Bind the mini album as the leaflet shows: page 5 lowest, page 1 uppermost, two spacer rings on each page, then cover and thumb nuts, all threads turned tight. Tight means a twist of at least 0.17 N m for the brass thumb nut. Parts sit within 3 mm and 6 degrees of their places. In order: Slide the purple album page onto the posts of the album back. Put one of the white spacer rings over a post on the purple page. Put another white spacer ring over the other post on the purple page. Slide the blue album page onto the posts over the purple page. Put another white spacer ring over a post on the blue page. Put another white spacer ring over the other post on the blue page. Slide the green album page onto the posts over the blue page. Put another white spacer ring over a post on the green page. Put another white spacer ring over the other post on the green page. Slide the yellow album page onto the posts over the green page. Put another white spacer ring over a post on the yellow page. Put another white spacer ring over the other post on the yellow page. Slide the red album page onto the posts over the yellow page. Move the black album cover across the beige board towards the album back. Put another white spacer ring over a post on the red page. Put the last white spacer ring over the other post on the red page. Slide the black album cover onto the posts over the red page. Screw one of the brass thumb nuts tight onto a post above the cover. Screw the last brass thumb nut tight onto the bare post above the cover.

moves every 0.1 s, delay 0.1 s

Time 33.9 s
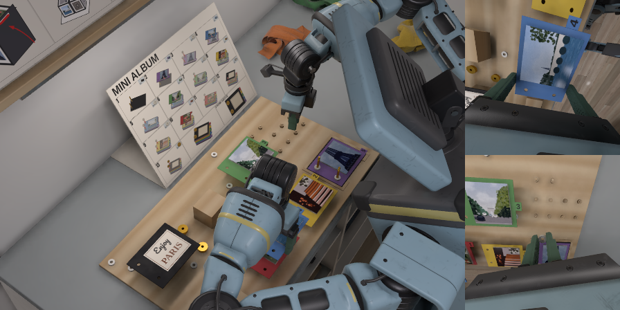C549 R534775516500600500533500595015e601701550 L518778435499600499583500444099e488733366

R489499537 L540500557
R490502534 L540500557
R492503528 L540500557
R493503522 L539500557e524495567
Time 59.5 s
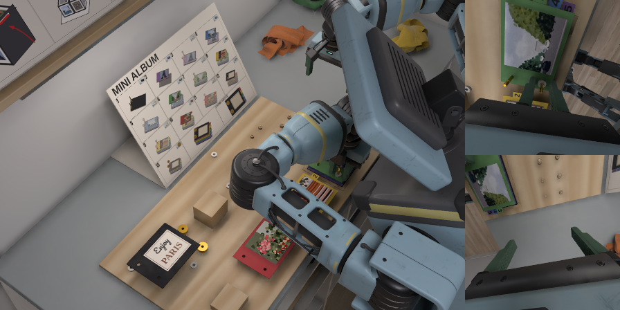C549 R559770549500600500417500556110e635715568 L564795491500600500582500443027e507735440

L499477500501499500500
L495477501500497500500
L483483505500491500500
L470489509500483500500
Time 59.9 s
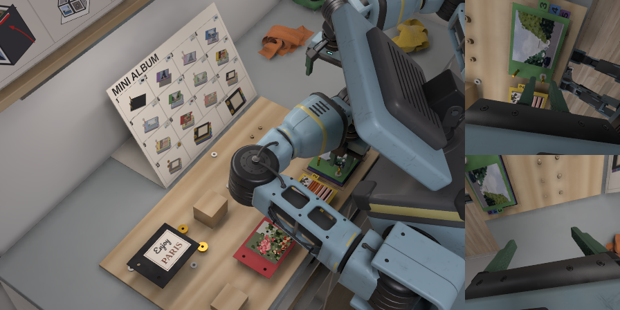C549 R559770549500600500417500556110e635715568 L563786491500600500584500445027e507730439

L459494511500476500500e488495485
R499500498 L451498513500472500500e487496483
R497501491 L448500514500471500500
R494502481 L448500514501470500500
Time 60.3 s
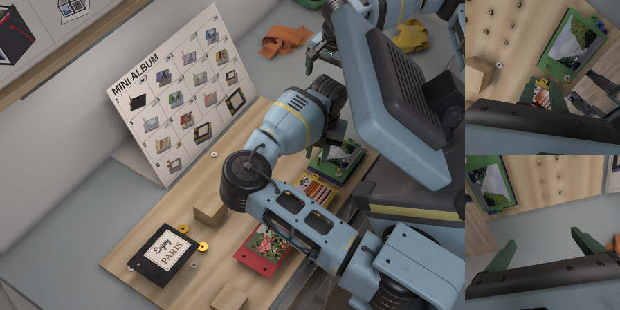C549 R559770549500600500417500556110e635715568 L546783495500600500597500476027e502728432

R490504465 L448500514501470501500
R486506450e470491493 L447500514500470501500
R483507441e461489489 L447500514500471500500
R481507437e455489485 L448500514501471500500
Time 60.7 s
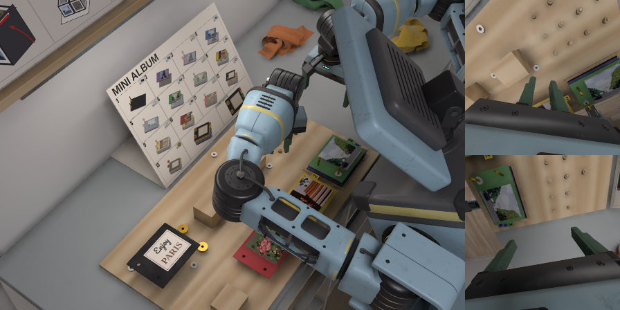C549 R555772534500600500417500556110e626713566 L522783501500600500598500522027e499729428

R481508436e452491481 L448500514501470501500
R481508436e450492476 L449501515500470501500
R481508436500500501500e449494471 L451504514500472501500
R481508436e449495465 L456507513501475501500
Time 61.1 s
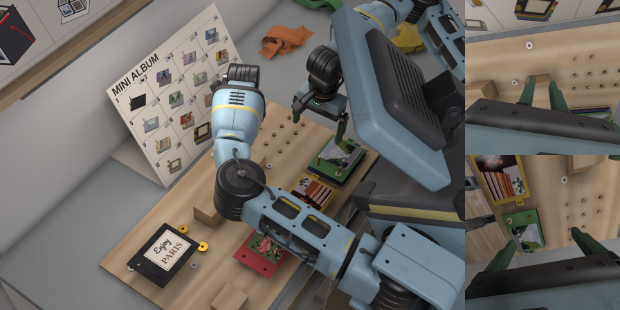C549 R547776502500600500417500556110e599708553 L496783508501600499574500567027e502731432

R481509436e451497461 L469513509501482501500
R482512438e454501458 L483519506500490501500
R484518446 L493519503500496501500
R487523458 L499517502
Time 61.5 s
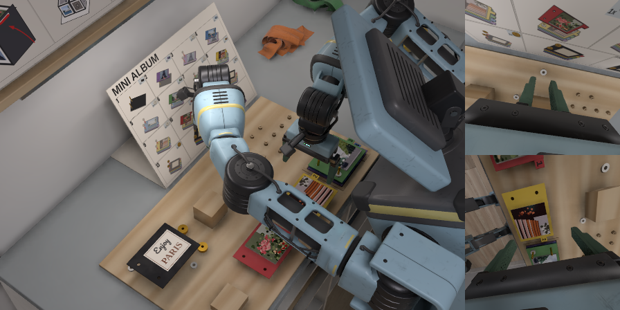C549 R541780476500600500417500556110e584708539 L484788510501600500557500582027e505734436

R492522476 L500511501
R497517490 L501506500
R499511498 L500502500
R500506500
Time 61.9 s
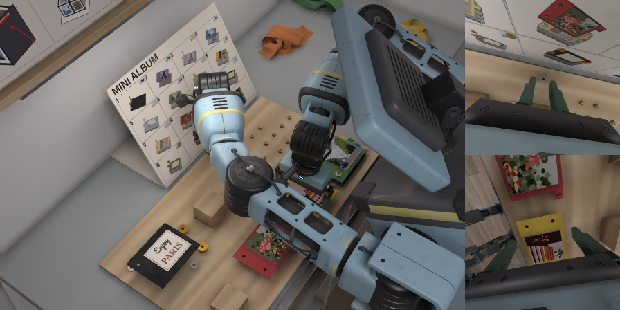C549 R538789464500600500417500556110e574713529 L484794511500600500556500583027e505737437

R500502500
hold
hold
R500506500 L501506501
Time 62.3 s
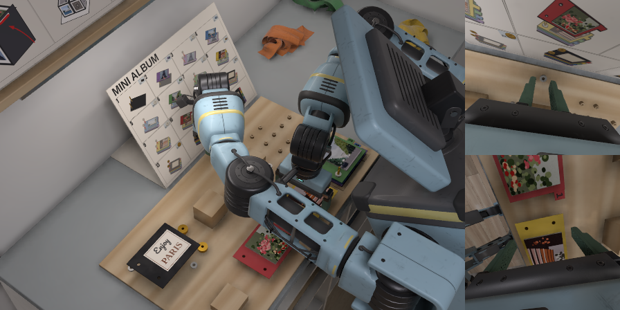C549 R538790464500600500417500556110e574713529 L484794510500600500556500583027e505737437

R501512500500501500500 L501512501
R501514500 L501513501
R501511500 L500510501
R500507500 L500507500
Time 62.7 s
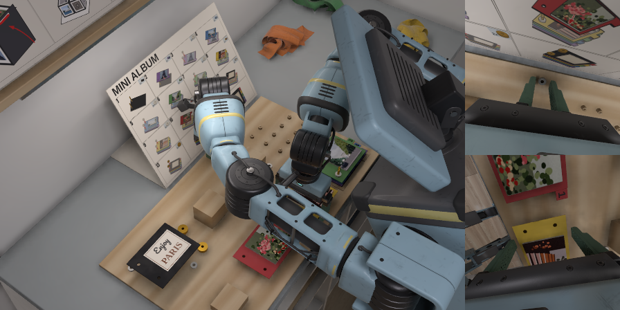C549 R538795464500600500418500557110e573715529 L484798511500600500556500583027e505739437

R500504500 L500504500
hold
hold
R500500500500500500485 L500500500501501500483
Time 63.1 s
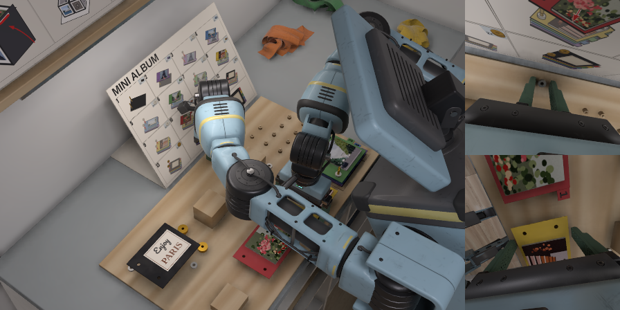C549 R538796464500600500418500557110e572717529 L484800511500600500556500583027e505740437

hold
L500500500500500500500
L500500500
hold
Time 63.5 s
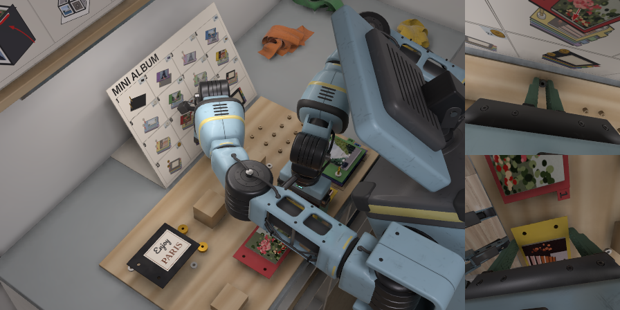C549 R538796464500600500418500557099e572717529 L484800511500600500557500582015e505740437

hold
R500491500 L500492500e500492500
R500479500 L500481500
R501465501 L500469500
R503454503e512474502 L502464499
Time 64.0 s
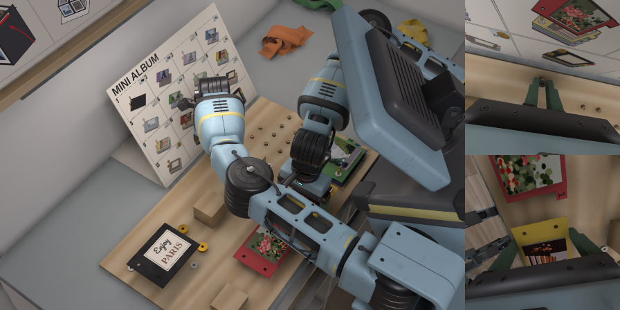C549 R538792464500600500418500557099e573714529 L484796511500600500557500582015e505737437

R509447512 L509464498500505500500
R517447523 L518471496499512500500
R527461537 L531481494499521499500
R535477548 L543490493499528499500e493491489
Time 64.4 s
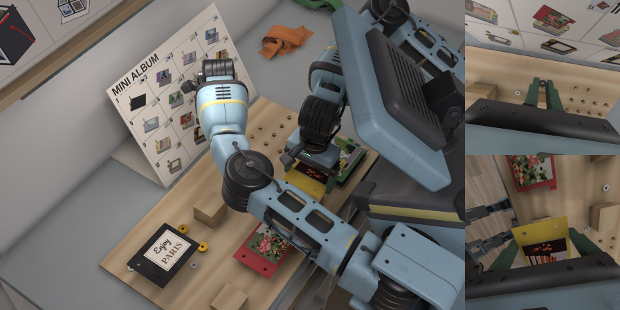C549 R542770469499600500418500557099e582703535 L488781510500600500564500577015e504730435

R540490553 L547496491499532500500e494493491
R541498554 L549499491500533500500e495497492
R541501555 L549501490499532499500e498499497
R541501556 L549500490499532499500
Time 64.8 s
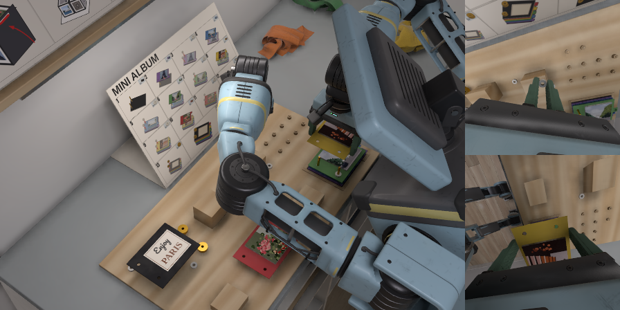C549 R557764492499600500418499557099e605703554 L508778507499600501592500540015e501727430

R541501556e568518525 L549500491499533499500
R541501555e570520518 L548501491499533499500
R541501555500500499500e570525512 L548501491499532499500
R540502554e566527505 L548501491500531500500
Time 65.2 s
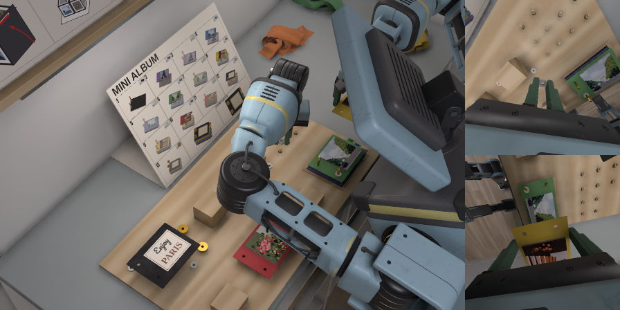C549 R574764517499600500418499557099e635711566 L530778503500600500600500491015e502727432

R536503550e558525499 L542502492500527500500
R531504543 L534504494499523499500
R522506530 L522504496499516499500
R513506518 L513504497500509500500
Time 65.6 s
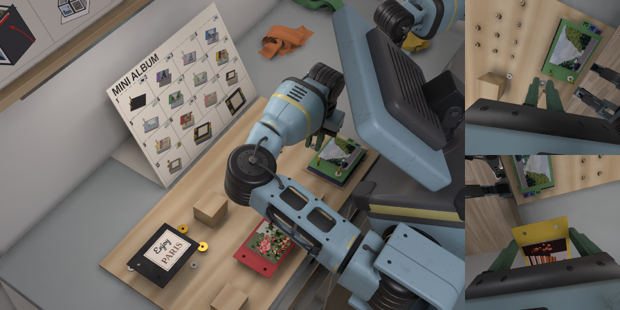C549 R589764539499600500418499557099e661722567 L548779500500600500587500451015e505727436

R505505509 L506504498
R502504504500500499500 L502504500500501500500
hold
L500501500
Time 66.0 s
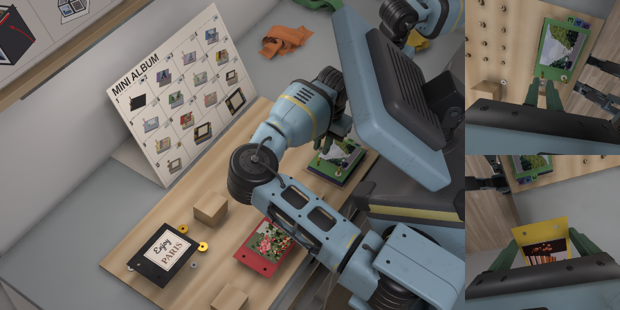C549 R593767544500600500418500557099e666726566 L552781499500600500583500444015e506728438

hold
hold
hold
L499506499
L498513498
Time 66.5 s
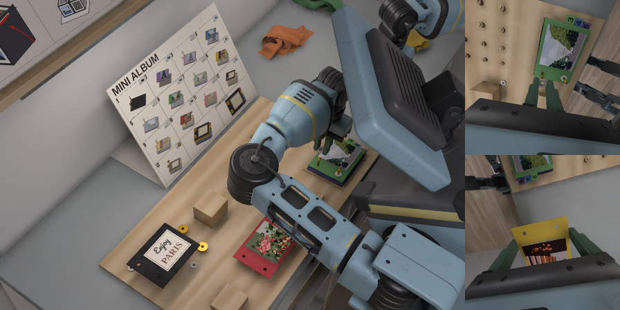C549 R593767544500600500418500557099e666726566 L552781499500600500583500444015e506729438

L499514499
L500512500
L500513500
L500515500
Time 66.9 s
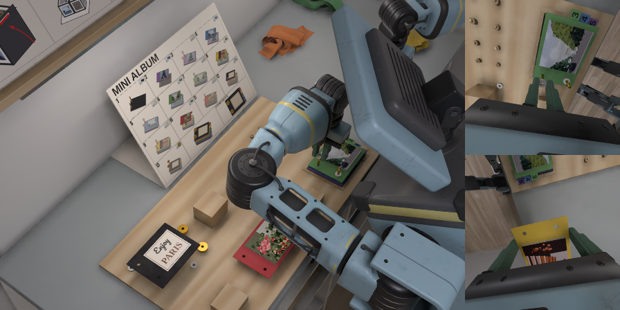C549 R593767544500600500418500557099e666726566 L552787499500600500583500444015e506732438

L500516500
L501514500
L500509500
L500505500500500500512e500499500
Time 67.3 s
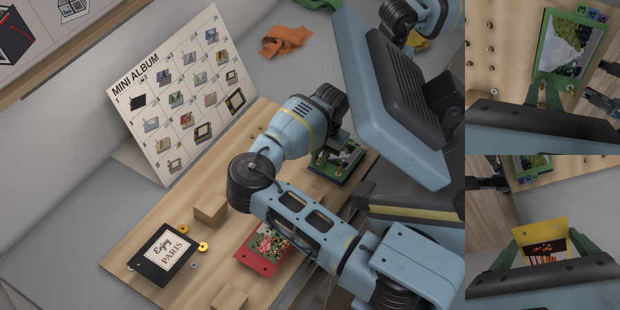C549 R593767544500600500418500557099e666726566 L552793499500600500583500444014e506736438

hold
hold
hold
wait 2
R498501497 L500491500
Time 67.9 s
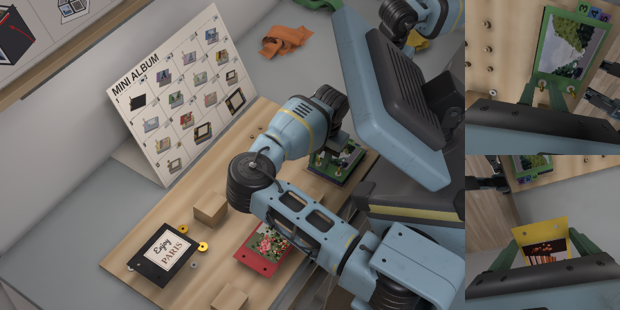C549 R593767544500600500418500557099e666726566 L552794499500600500583500444027e506735438

R495501494 L499481499500500500496
R491502489 L497475498500499500500
R488503484 L492475495500497500500
R483504478 L477480488500491500500
